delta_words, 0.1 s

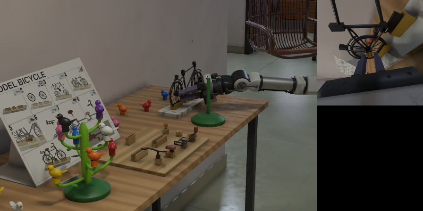R 82 567 1926, -97 26 5, 25 86 43, 22. Camera 637, -1 30 95, 100 2 0

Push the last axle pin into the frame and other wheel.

R right 16 up 5 near 1 tipaway 0 open 5
